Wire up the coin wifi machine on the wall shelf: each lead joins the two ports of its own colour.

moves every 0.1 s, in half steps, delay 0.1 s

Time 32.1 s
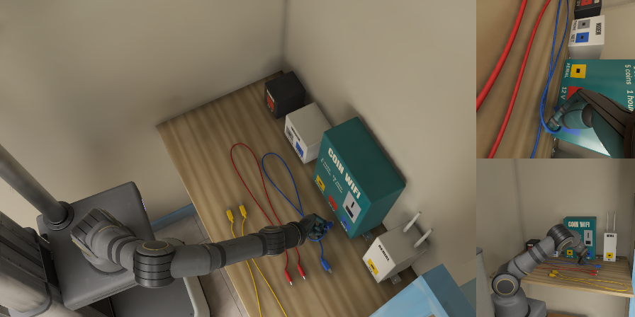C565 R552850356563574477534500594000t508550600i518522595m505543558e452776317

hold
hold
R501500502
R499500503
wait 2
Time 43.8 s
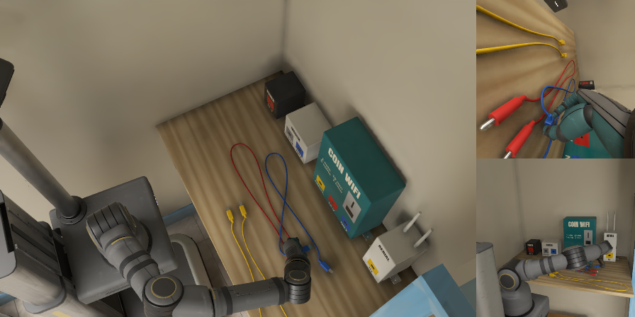C565 R537850345546585524455500589006t513526605i513552606m505537562e454794302

Rt501508497i501492497m500500499
Rt501513495i502487495m500500497
Rt501515495i502486495
Rm500500497
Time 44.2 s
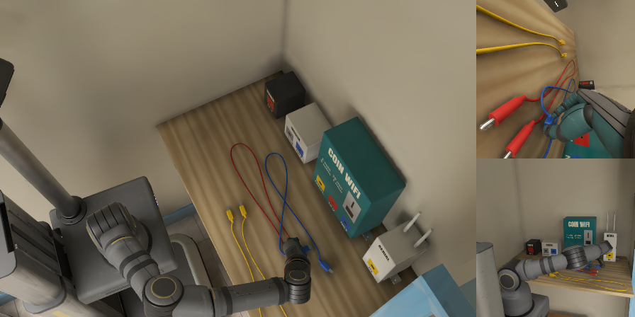C565 R537850345546585524455500589004t513527604i513551606m505537560e454794302

Rm500500497
hold
hold
R504478507501500497500m500500498
R509454516503500494500
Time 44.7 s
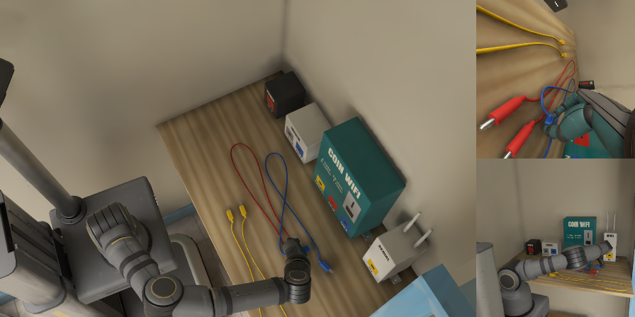C565 R538850345546585524455500589004t512527604i513551606m505537557e454794302

R525434539509500483500
R540430562514500476500t502514496m500500498
R556448578517500469500
R563474582516500468500
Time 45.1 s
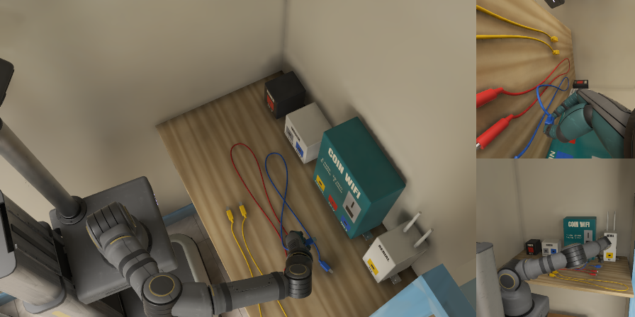C565 R542841351553580528454500589004t513527604i513551606m505537555e455792304

R557500567513500474500m500500498
R546516548510500481500
R530518529
R518516515
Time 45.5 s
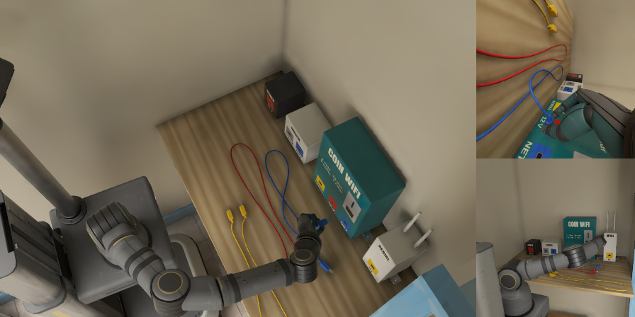C565 R550840361563571533454500589004t513527605i513551606m505538553e459796306

R509510508
hold
R503502501499502498500
hold
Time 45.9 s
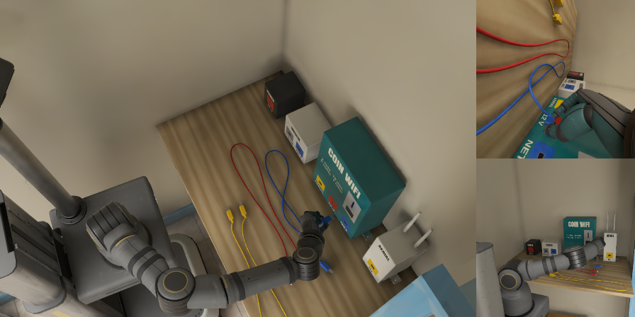C565 R553842363565569533454500589004t513527605i513551606m505537553e461798307

hold
R500500500500500500500
hold
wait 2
R507498492
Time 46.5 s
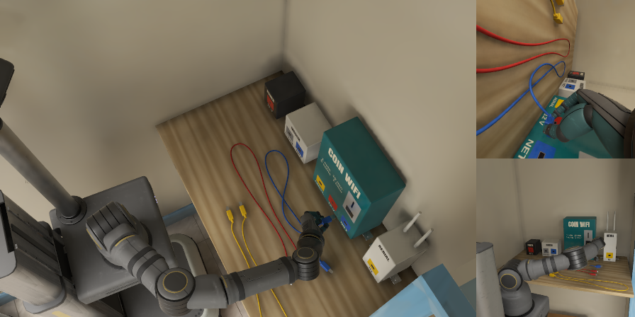C565 R553842363565568533455500589004t513527605i513551606m505537553e461798307

R514500480501500502500
R521500472
R523502471502498503500
R523502475
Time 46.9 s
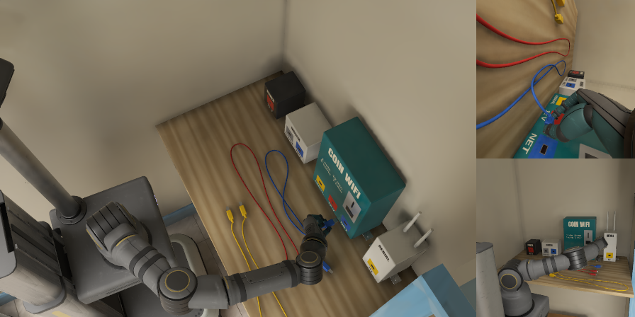C565 R555842360565569533455499589004t513527605i513551606m505537553e462799308

R523502480
R521500488
R519500496
R515500503
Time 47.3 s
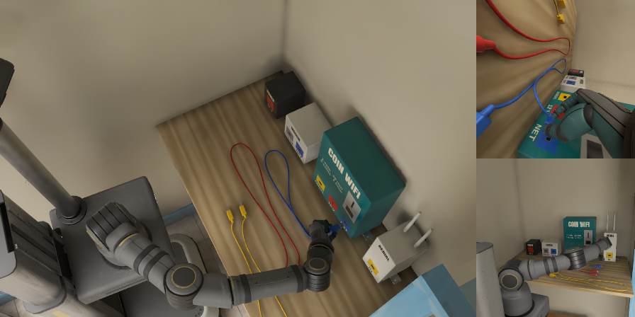C565 R558842357564569534454498589004t513527605i513551606m505537553e465801311

R513500506
R507502508
R503502510
R502502508
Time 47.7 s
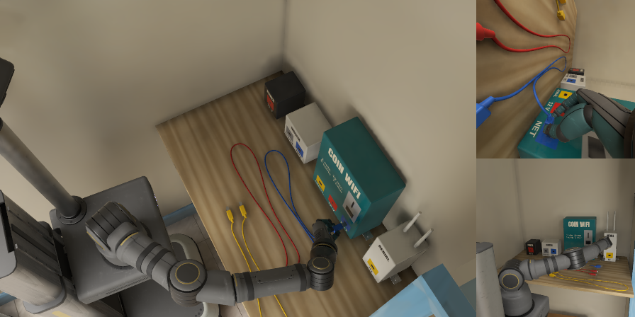C565 R560842358564569534454498589004t513527605i513551606m505537553e467802313

R506500506
hold
R505498501
hold
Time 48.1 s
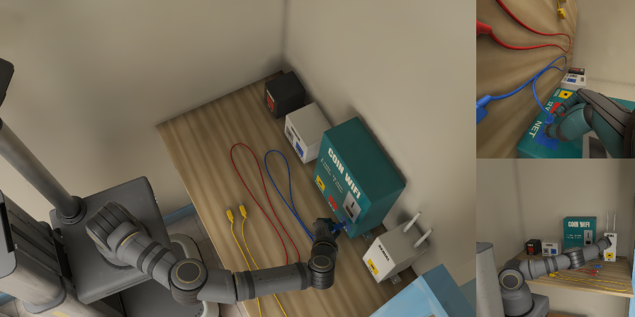C565 R561842359564569534454498589004t513527605i513551606m505537553e467802314

hold
hold
R504500500t501517494i503483493
Rt502526488i505474487m500500501
R506500499t504531484i507470483
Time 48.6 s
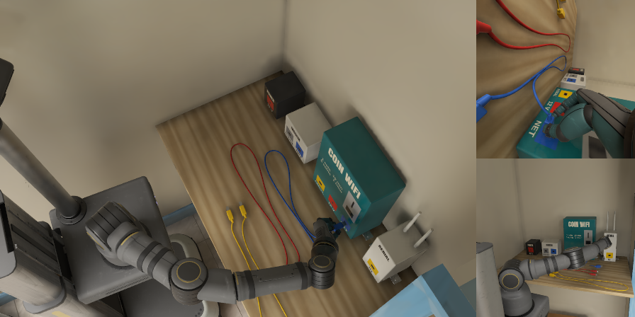C565 R561842359564569534454498589004t513527605i513550605m505537553e468803314

R507500500t504532483i507469482
R510502501m500500499
R513502502
R517502502
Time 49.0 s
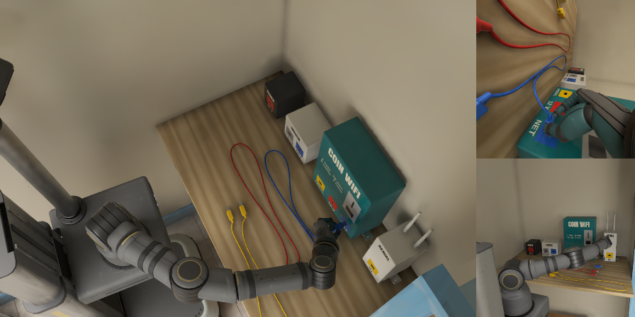C565 R561842359563569534454498589003t514529604i513550605m505537553e468803315

R518502503
R518502503
R518502503
R518502503500502500500t503530485i507467482
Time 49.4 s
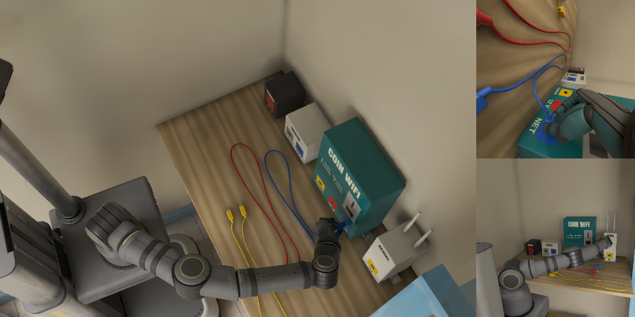C565 R562842359563569535453498588002t514529604i513551606m505537552e470804317

hold
hold
hold
hold
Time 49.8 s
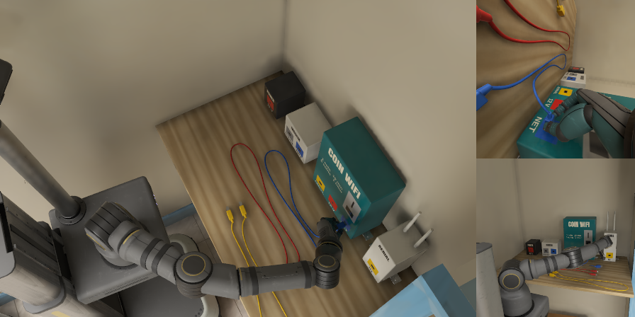C565 R563842359563570535453498588002t515530604i513552606m505537552e470804318

R508502502t501524489i505471486
R505502504t500520492i504475489
R500502504t500517493i504478491
R499502505501502497500t500515494i503480492
R498504504505502488500t499514495i503482493
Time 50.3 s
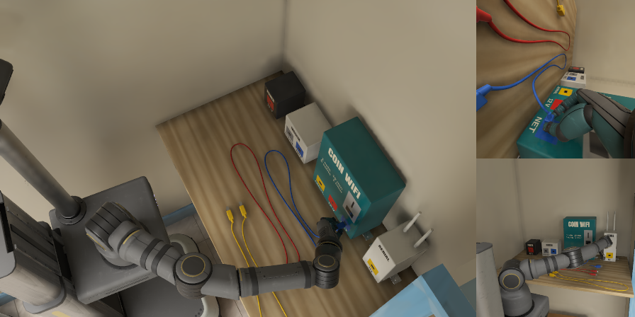C565 R563842359563570534454498589003t515529604i513552606m505537552e470804317

R498504504510500478500t499513496i502483494
R497506502517500469500t499513496i499485495
R498504501519500464500t500513496i502486495
R500504500520500463500t500513496i502487496
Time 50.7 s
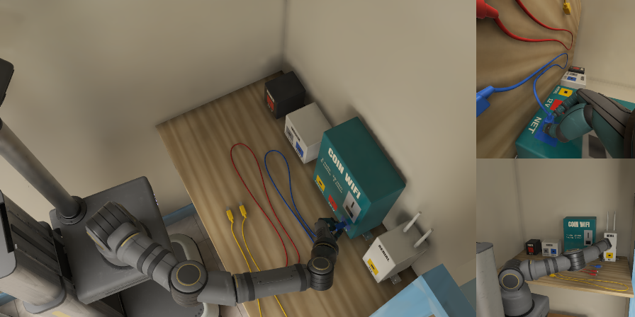C565 R562843359569562537454499589004t514528604i513551606m505537552e466805312

R500504500519500461500t500512496
R500506500519502461500i501488496
R501504502519502464500
R501502502513502474500
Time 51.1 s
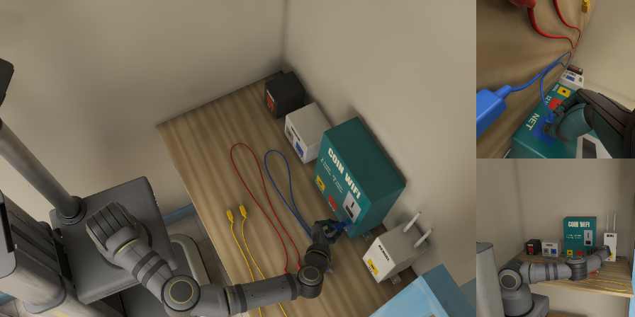C565 R562843359581540543454499589004t514528604i513551606m505537552e460814304

hold
R503500501503500494500
hold
hold
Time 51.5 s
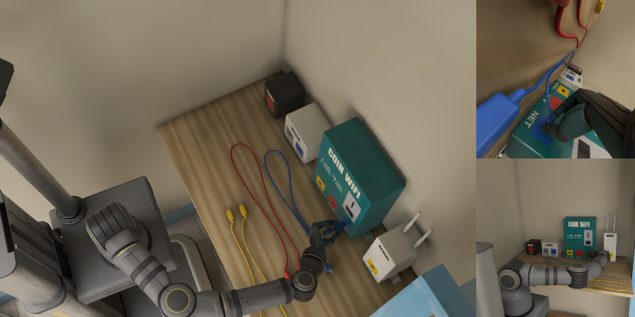C565 R562843359584532544454499589004t514528604i513551606m505537552e459817303

hold
Rt502523491i504477490m500500502
Rt504536479i508465478
Rt506543471i510459469m500500501
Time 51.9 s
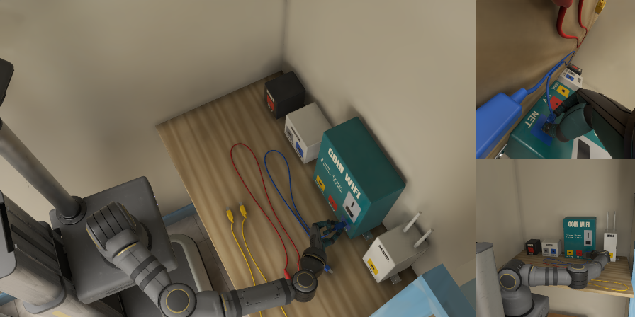C565 R562843359584531544454499589002t514529604i514551606m505537554e459817303

R503498501
R504498500i510459469m500500499
R505498501
R508498502t506540472i510457468
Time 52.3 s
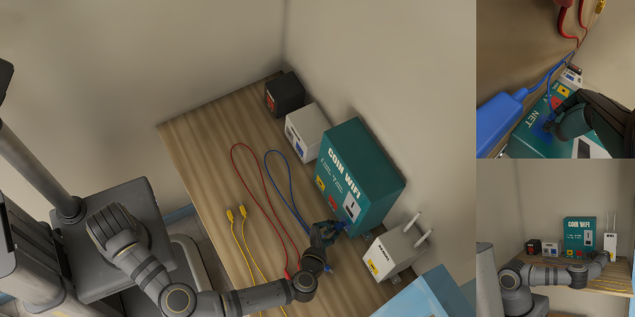C565 R562843359584531544454499589001t514531603i513552606m505537553e459817304

R511498503
R514498504
R519498505
R522500506t505537474i511455467m500501500
